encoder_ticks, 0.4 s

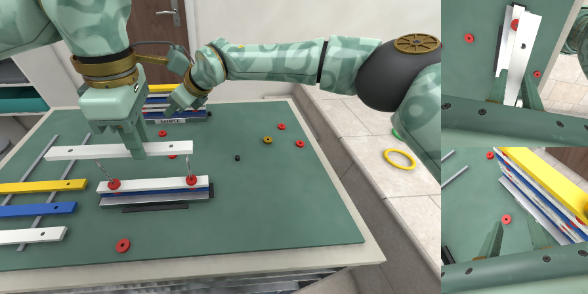R joints 109 7 -106 69 -86 43 -13, 636 98 109, 34 58 -74, 87 -49 1, 41. L joints 110 33 -77 113 -120 131 -54, 410 117 189, -4 1 -100, -100 0 4, 24. Torso joints 270. Base. Head -4 46. Camera 175 -6 425, 69 -5 -73, -7 -100 0
3294,2130,838,2834,1065,2536,1900,41,3301,2425,1176,3337,680,3543,1430,24,270,0,0,2048,2004,2577

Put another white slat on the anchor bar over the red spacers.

3295,2131,837,2837,1062,2533,1906,41,3279,2386,1188,3347,680,3532,1486,15,270,0,0,2048,2004,2577
